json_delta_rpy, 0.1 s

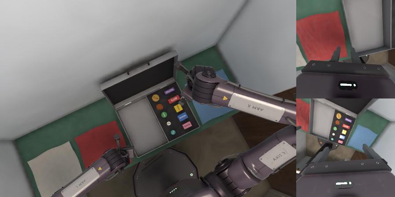R 389 -329 1213, 0 0 -100, 26 -97 0, 110. L 377 41 944, 18 -11 -98, -50 -86 0, 33. Base. Camera 338 -79 2110, 14 -11 -98, -61 -80 0

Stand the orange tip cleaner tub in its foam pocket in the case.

{"base": {"forward": 1.5, "left": 1.3, "turn_left": 2.7}}
